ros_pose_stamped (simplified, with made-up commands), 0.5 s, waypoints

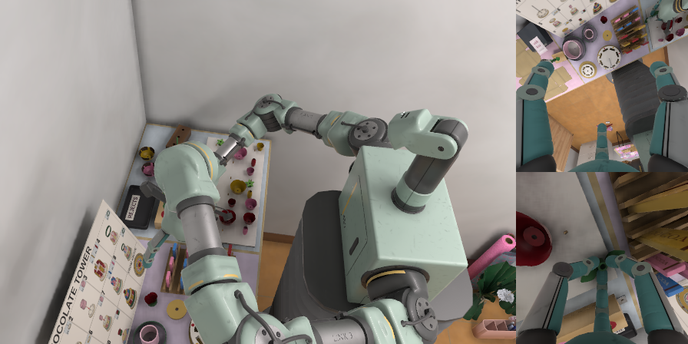R 453 -221 30, -2 20 -98, 81 57 10, 13, tips 0 -13 147, 13 8 147, -12 8 147. L 446 99 519, 0 0 -100, 0 -100 0, 142, tips 0 82 147, 71 -41 147, -71 -41 147. Base. Camera 381 515 1291, -6 -62 -78, -99 -4 11
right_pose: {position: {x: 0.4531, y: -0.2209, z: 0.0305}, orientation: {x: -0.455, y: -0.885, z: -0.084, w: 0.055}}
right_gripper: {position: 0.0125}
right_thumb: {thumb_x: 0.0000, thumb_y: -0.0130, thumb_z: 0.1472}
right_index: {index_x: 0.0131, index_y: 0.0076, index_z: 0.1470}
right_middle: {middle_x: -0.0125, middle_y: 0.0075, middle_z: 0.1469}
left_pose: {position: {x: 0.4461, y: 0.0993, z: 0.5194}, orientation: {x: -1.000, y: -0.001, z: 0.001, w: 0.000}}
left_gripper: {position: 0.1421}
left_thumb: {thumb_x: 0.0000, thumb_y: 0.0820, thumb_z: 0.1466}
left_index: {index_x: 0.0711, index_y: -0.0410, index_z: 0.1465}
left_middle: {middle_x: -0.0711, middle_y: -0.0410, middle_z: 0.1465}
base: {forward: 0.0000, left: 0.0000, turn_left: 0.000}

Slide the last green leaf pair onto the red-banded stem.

right_pose: {position: {x: 0.4527, y: -0.2204, z: 0.0314}, orientation: {x: -0.455, y: -0.885, z: -0.084, w: 0.055}}
right_gripper: {position: 0.0000}
right_thumb: {thumb_x: 0.0000, thumb_y: -0.0095, thumb_z: 0.1446}
right_index: {index_x: 0.0074, index_y: 0.0048, index_z: 0.1442}
right_middle: {middle_x: -0.0086, middle_y: 0.0046, middle_z: 0.1439}
left_pose: {position: {x: 0.4461, y: 0.0991, z: 0.5197}, orientation: {x: -1.000, y: -0.001, z: 0.001, w: 0.000}}
base: {forward: -0.0001, left: 0.0003, turn_left: -0.001}
